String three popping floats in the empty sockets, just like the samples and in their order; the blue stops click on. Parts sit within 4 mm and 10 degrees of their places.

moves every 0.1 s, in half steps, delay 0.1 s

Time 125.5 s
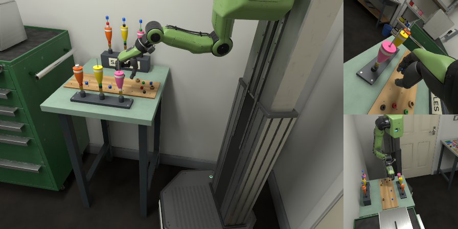C535 R463615478496600506400496499020t515529624i524564625m506565625r490540565e563573495

R574534514507486500500t500503499i500498499m500498499r500500501
R554524510504490499500t500499500i500501500m501500500r500500502
R529512505t500503500i500499500m500499500r500500499
Rt500502500r500500497
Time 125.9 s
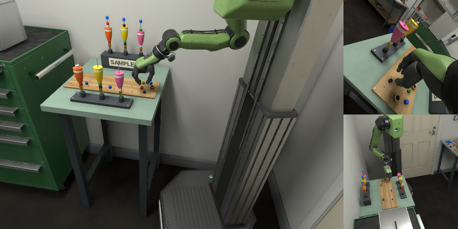C535 R477621481495599510401496490019t515530624i524564625m506564625r490540566e575568500

Rm500499500
Rt500499500i500501500m500501500r500500502
R499508498500500500500i500501500m500500501r500500503
R496530498500498500500t500501500i500499500m500499500r500500502
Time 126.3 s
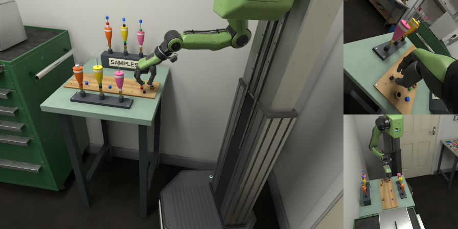C535 R478621481495599510401496490017t515532624i524564625m506564625r490540565e575568500

R493548497t500503500r500501498
R495548496500498500500r500500497
R498536497t500503500i500497500m500495500r500500501
R500520500t500503500i500496500
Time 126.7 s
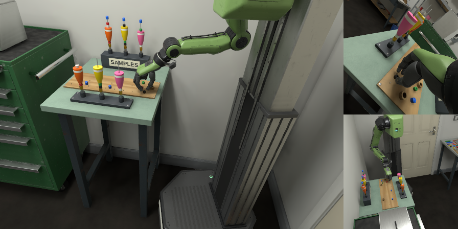C535 R477630480495599510401496489014t515534624i524562625m506563625r490541564e574570496

hold
Rt500499500i500501500m500499500
Rt500502499i500500499m500499499r500500498
Rr500500497
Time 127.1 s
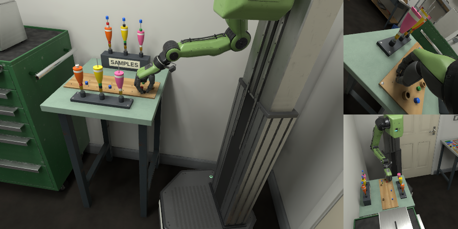C535 R477631480495599510401496489009t515535624i524560625m506560625r490540566e573570496

Rt500503499i500499500m500498499
R496496501r500500497
R482476495
R465454490501502502500r500501498
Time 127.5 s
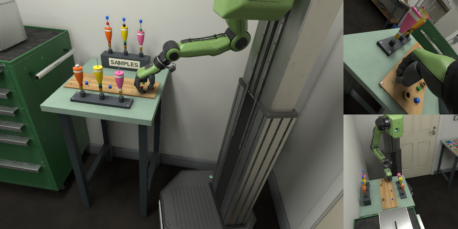C535 R476631480495599510401496489009t515536623i524560625m506559625r490540562e572570496

R447436485500504500500i500499500
R436426483500504500500
R427422481
R427422481500502500500
